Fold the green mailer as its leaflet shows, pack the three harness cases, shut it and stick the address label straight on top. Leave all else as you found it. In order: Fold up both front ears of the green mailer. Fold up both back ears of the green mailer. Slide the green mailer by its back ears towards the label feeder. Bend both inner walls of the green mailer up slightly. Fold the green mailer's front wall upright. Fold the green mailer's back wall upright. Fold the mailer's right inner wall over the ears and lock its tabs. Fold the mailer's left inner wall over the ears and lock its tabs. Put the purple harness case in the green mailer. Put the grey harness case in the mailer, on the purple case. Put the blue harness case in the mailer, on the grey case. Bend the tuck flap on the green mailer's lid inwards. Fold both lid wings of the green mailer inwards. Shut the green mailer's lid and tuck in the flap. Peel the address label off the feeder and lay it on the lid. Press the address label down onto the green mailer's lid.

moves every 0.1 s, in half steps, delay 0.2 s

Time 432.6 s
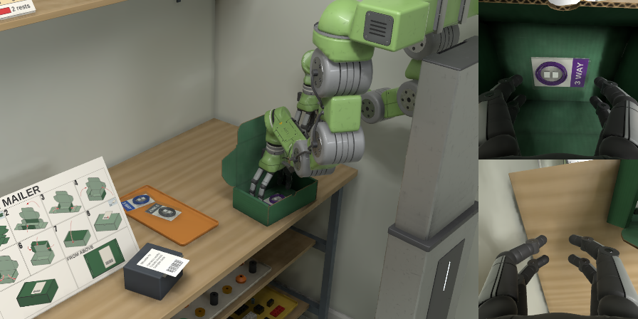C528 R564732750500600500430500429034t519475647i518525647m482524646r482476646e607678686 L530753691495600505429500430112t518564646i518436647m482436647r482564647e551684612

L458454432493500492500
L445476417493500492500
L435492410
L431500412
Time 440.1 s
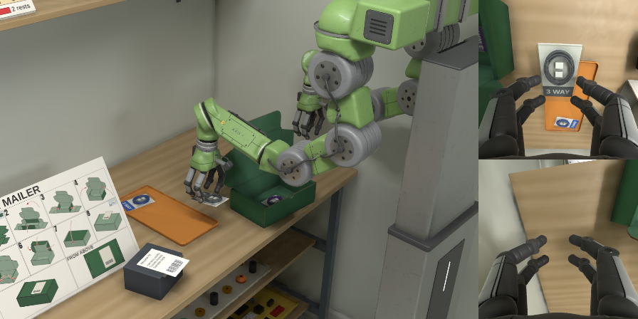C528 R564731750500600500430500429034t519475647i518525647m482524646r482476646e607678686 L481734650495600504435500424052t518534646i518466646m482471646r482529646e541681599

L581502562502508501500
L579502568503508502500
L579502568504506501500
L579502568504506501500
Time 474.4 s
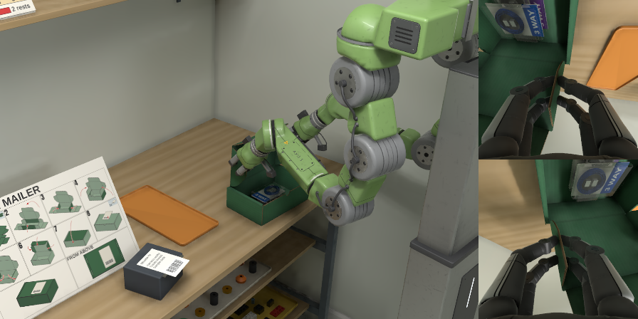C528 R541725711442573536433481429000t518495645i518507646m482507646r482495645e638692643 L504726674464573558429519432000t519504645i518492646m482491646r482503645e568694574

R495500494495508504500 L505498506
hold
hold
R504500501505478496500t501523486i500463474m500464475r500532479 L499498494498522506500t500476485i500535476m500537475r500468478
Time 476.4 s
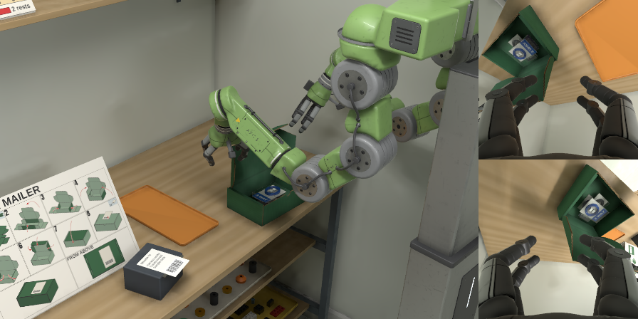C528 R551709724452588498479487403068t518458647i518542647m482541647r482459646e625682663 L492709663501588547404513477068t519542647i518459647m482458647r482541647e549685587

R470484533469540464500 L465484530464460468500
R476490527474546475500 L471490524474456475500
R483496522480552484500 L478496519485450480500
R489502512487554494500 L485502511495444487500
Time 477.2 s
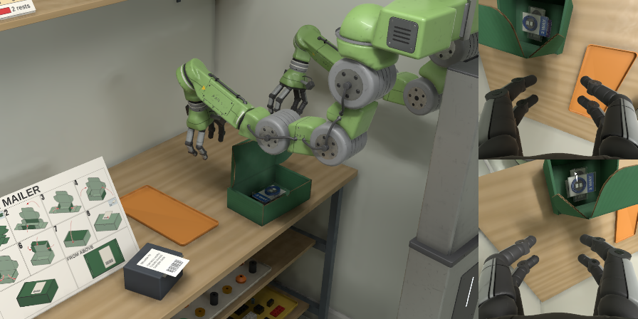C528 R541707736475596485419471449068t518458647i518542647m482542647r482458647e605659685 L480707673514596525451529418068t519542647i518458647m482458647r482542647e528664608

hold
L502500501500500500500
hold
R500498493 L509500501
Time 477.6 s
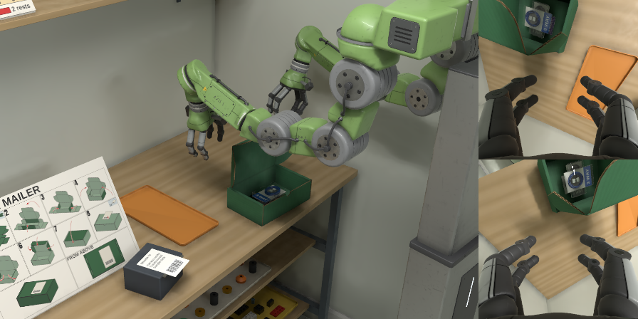C528 R541708736474596487417471453068t518458647i518542647m482542647r482458647e605660684 L480708674513595527454530416068t519542647i518458647m482458647r482542647e529664607

R480510469500504500500e497498501 L532512524499494502500e513516513
R458526447499510497500e482518473 L555526547496490502500e511512512
R460530441499514497500e486516485 L559528545496486502500e530520516
R473524448500518500500e498524467 L555524530499484502500e517514507
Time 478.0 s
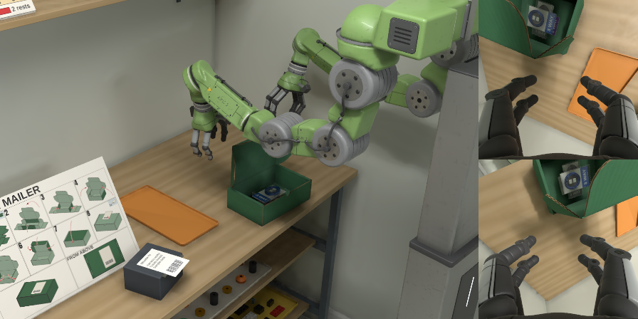C528 R538710732474596487416471455068t518458647i518542647m482542647r482458647e605660683 L484710678512596526457529415068t519542647i518458647m482458647r482542647e530666608

R490514454502522501500e504516481 L546516510503478499500e532522488
R503506456501526503500e519524465 L541506497504474501500e535524478
R508502457501524506500e525528464 L543502493504476501500e536522476
R506504456503518507500e526526462 L545502494506482502500e534522475
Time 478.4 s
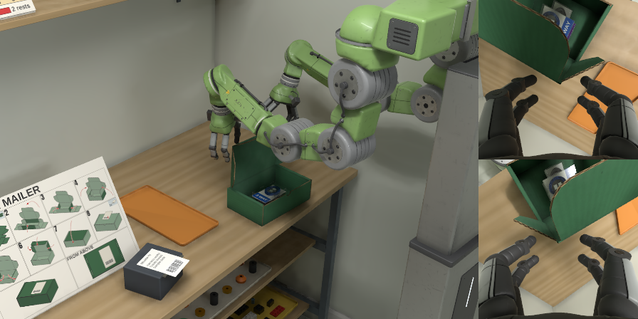C528 R532715722473596491409472468068t518458647i518542647m482542647r482458647e605665675 L495715683508596527470528409068t519542647i518458647m482458647r482542647e538670609

R506508456502510511500e512510482 L545508494511490502500e536530469
R512516457504502515500e540534459 L544516489515498503500t500498500e520518482
R522522461508496517500 L538524480517506507500t500497500
R529530464508490520500t500502500 L535530470520510509500
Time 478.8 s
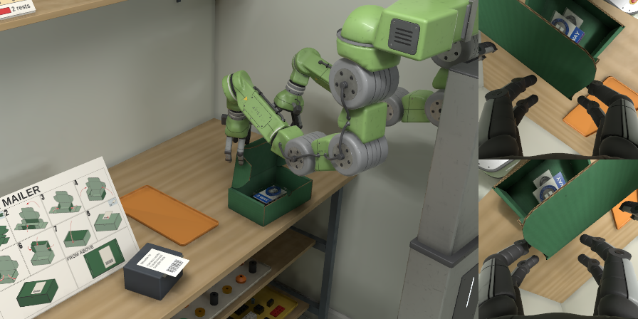C528 R534716712466594496408466478070t518456647i518542647m482542647r482458647e611670666 L504716682503594534479533408070t518545647i518458647m482458647r482542647e546676602

R529534471509490518500t500503500 L530534470519510511500t500496500
R529542476511490515500 L524540473514508512500
R524546483512492511500 L516546477510508514500
R521550490514492507500 L509548480509508516500t500497499
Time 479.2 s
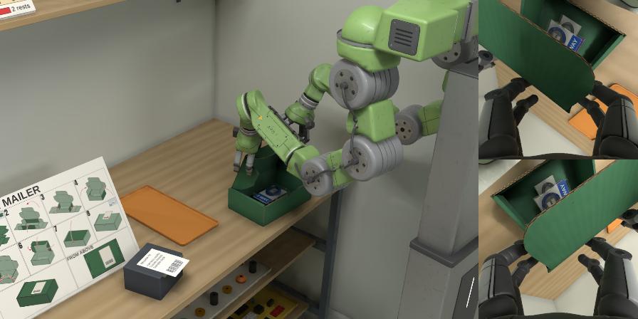C528 R539722706454589501415456470071t518457647i518543647m482542647r482458647e623679656 L511722677498589546471543415070t518543647i518457647m482458647r482542647e556683589

R520552499517492504500i500498500 L502550479506508516500
R519548501518494502500i500497499 L499548480503506517500
R513530499512496501500 L499528487
Rt500499500 L502510494499500504500t500501501i500502500
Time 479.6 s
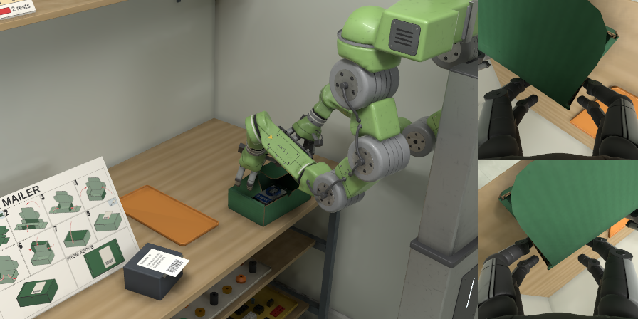C528 R544732704449586507420456460070t518458647i518544647m482542647r482458647e631685649 L512733672491586550461544419068t518541646i518456647m482458647r482542647e563688580

Ri500495500 Lt500502501i500503500
hold
L499498497
R502502504492498490500i500494500 L495486487502492497500
R501502506484496482500 L488472475506482492500i500504500
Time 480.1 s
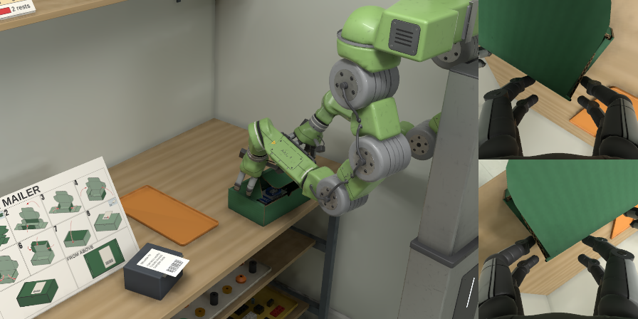C528 R544735704449586510420457458071t518458647i518545646m482542647r482458647e633686647 L512735671489586551459542419069t518542647i518456647m482458647r482542647e564689578

R499500504484496482500i500493500 L498464474500488493500i500501500
R501500503487496484500 L519462479491504499500i500499500
R503500502 L545460487481524506500
R503500502498500496500e495496504 L565458494473540511500e491490516
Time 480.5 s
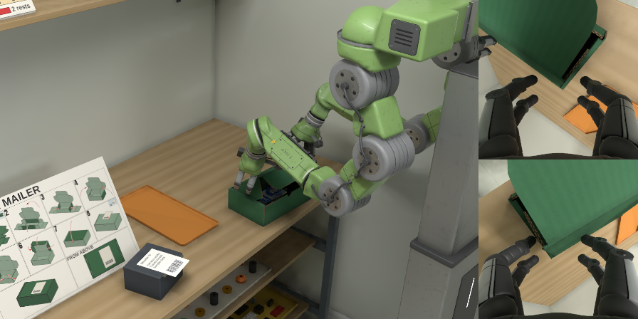C528 R544735705458591501417461460070t518458647i518544646m482542647r482458647e627684652 L510730667488585551467545417067t518542647i518459647m482458647r482542647e566688576

R503500499i500494501e496498502 L573462496469544513500
Re499502502 L577466497468544515500
L581482495471536514500
Ri500495500 L587500494475524512500
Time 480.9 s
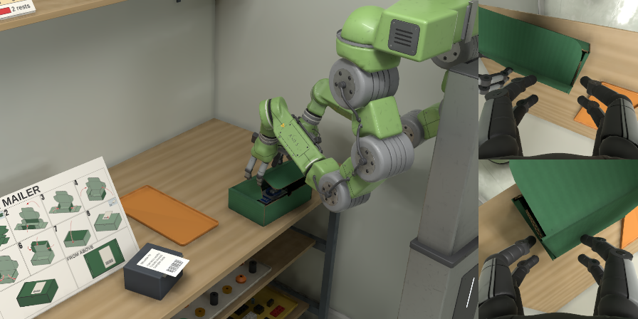C528 R545735706462592497416464461069t518458647i518543646m482542647r482458647e625683655 L523722665492592537445527421068t518542647i518458647m482458647r482542647e565686578

L585518495480510511500e510502500
L580534496486502510500e508508498
Re500500500 L558544501490500508500e504512501
Ri500496500 L530548506495498504500
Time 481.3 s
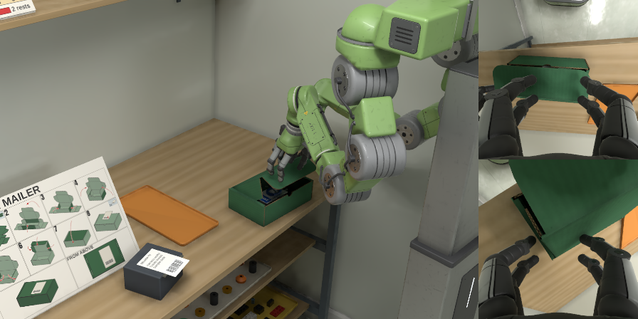C528 R545735706462592497416463461068t518458647i518541647m482542647r482458647e625683655 L540722663488597521430507429068t518542647i518458647m482458647r482542647e567683579

L504540512497498501500
L490528515
R501502498502498501500i500498499 L481522516
R502504497502496501500 L480520518
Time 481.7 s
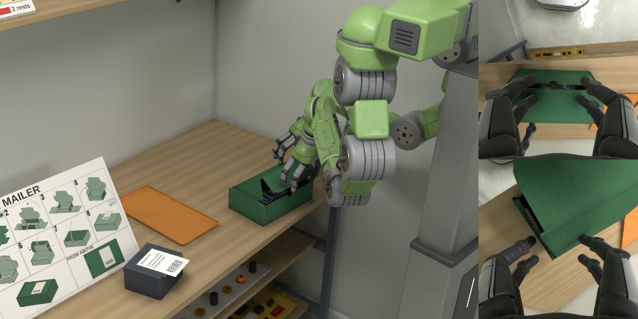C528 R545736706462592497416464461067t518458647i518540647m482542647r482458647e625683655 L548731665483597516430500428068t518542647i518458647m482458647r482542647e567686580

R505508496500492500500i500499499 L485518514
R507510497500490500500 L489518509
R507514497500486500500i500498500 L495520504m500499500
R508518496501484498500 L501520498
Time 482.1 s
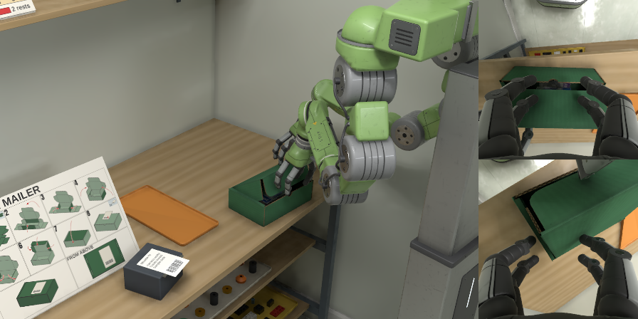C528 R545736706461592496417463458068t518458647i518542646m482542647r482458647e625683655 L544736668484597515430500429068t518542647i518458647m482458647r482542647e566687583

R508520496503482495500 L506520495
R509522497506480492500 L507518493
R507516497505486493500i500494501 L506508495
Ri500492501
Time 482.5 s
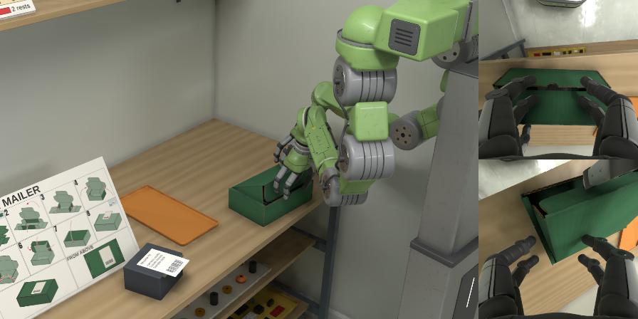C528 R546739706462592493422464450071t518458647i518545646m482542647r482458647e624684656 L544741668484597515430500429068t518542647i518458647m482458647r482542647e566688583

Ri500490501 L500498500
hold
R505508496i500489500 L501494498t500498500i500502500m500502500r500498500
R505512496503494495500i500489500 L500482486t500492500i500508500m500508500r500492500
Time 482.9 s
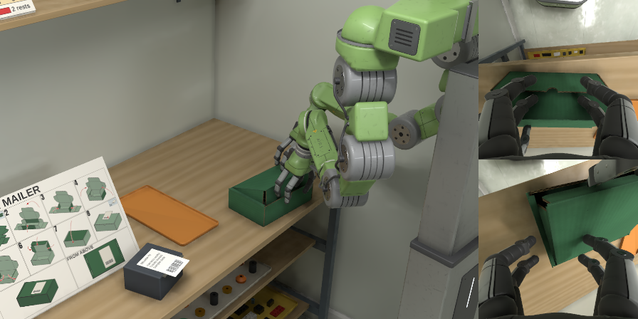C528 R546741706464593492424466445072t518458647i518546647m482542647r482458647e623684657 L545743668484597515430500429068t518542647i518458647m482458647r482542647e567688582

R505514496507490493500i500488500 L498468472t500488500i500512500m500512500r500488500
R505516496507490493500i500488500 L492462463t500488500i500512500m500512500r500488500
R504514498507490493500i500491499 L485464458t500488500i500512500m500512500r500488500
R501514498507492493500 L475468461t500494500i500511500m500512500r500489500
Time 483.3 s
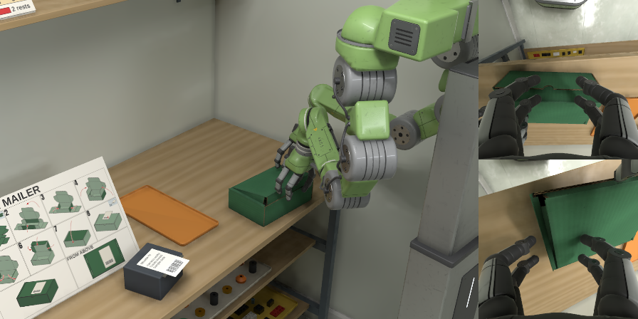C528 R547743705467594493425470441068t518458647i518542647m482542647r482458647e623684657 L544738664484597516430500428051t518533647i518466647m482466647r482534647e567688579

R501514498505494493500 L466474465t500494500i500505500m500506500r500495500
R503512499503494495500i500495500 L462482467t500499500
R502510501505496496500i500497500 L457488471t500492497i500509497m500508497r500491497
R500508500504496498500 L456492472t500498500i500502500m500502500r500498500
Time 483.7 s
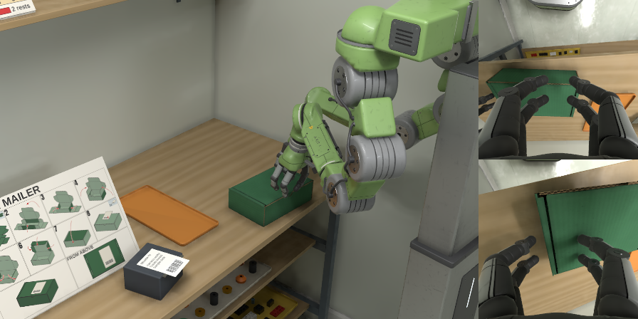C528 R547746705472596494427475436064t518458647i518538646m482542647r482458647e622684657 L538732656484597516430500428031t518523647i518477647m482477647r482523647e568686573

R503510499i500498500 L459494475t500495498i500507498m500507498r500494498
R508506506495500507500 L474496485t500502501i500498501m500498501r500502501
R517500511486502517500i500499501 L492500494i500498501r500502501
R520492516484504523500 L500500500
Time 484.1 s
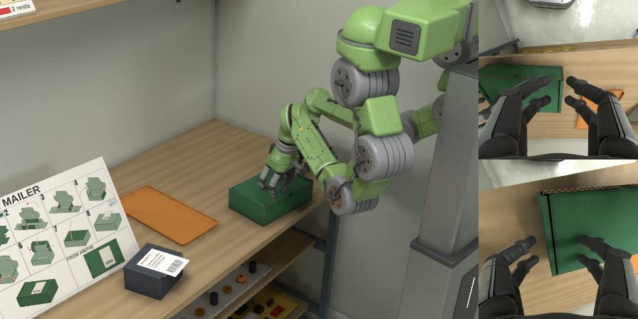C528 R547746706472596494429475434066t518458647i518539646m482542647r482458647e621684658 L529730650484597516430500428021t518519645i518482645m482482646r482519645e569686571

R520484516483504525500i500502501 L503498499
R519482515482504526500i500503500
R519484515480504525500i500503500
R519486515481504524500
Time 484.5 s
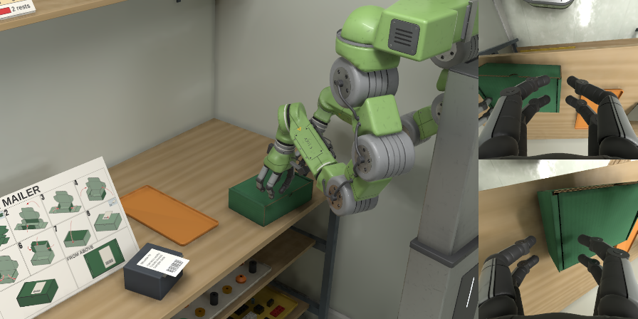C528 R550744709456588482433455441066t518458647i518539647m482542647r482458647e625685659 L528730650484597516430500428026t518521646i518479647m482479646r482521647e569686571

R517488514483504525500
R510492510489502517500i500501500
hold
hold
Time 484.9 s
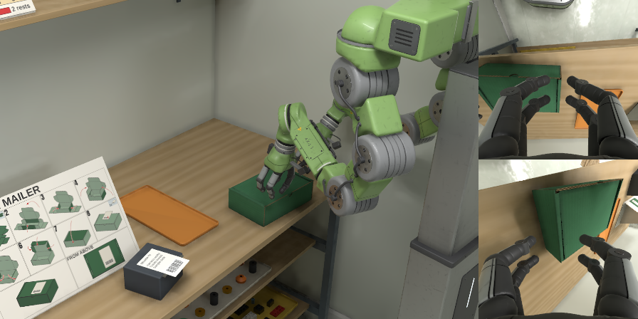C528 R554742712441576473442436450068t518458647i518541647m482542647r482458647e628685662 L528730650484597516430500428026t518521646i518479647m482479646r482521647e569686571

hold
hold
hold
hold
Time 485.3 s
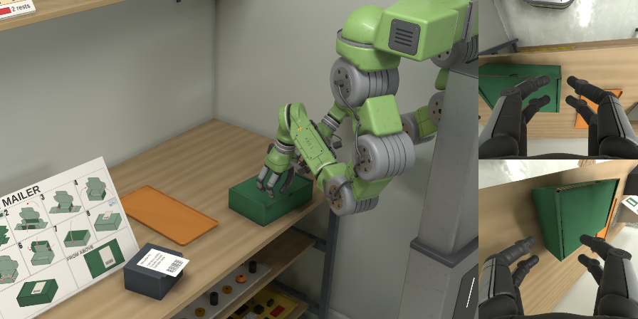C528 R554741712440575472442435450068t518458647i518542647m482542647r482458647e628685662 L528730650484597516430500428026t518521646i518479647m482479646r482521647e569686571

L498500499
hold
hold
hold
R501454498t500505500i500495500m500495500r500505500
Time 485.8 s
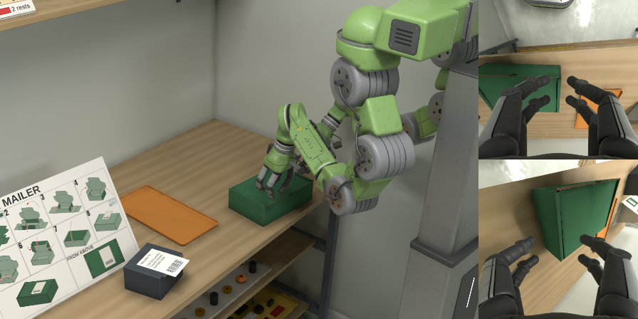C528 R554741712440575472442435450068t518458647i518542647m482542647r482458647e628685662 L528730650484597516430500428026t518521646i518479647m482479646r482521647e569686571

R501412498t500511500i500489500m500489500r500511500
R499396497t500505500i500497500m500497500r500504500
R499404497t500510498i500485497m500485497r500515497
R501440498t500502500i500498500m500498500r500502500
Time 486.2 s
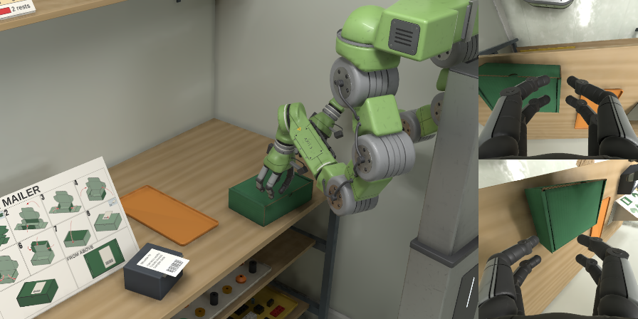C528 R554729712440575473442436450055t518465647i518536647m482536647r482464647e629683662 L528730650484597516430500428026t518521646i518479647m482479646r482521647e569686571

R500478500t500506499i500492499m500492499r500508499
Rt500518495i500476493m500476493r500524493
Rt500504499i500494499m500494499r500505499
Rt500496502i500506502m500506502r500494502 B499500501
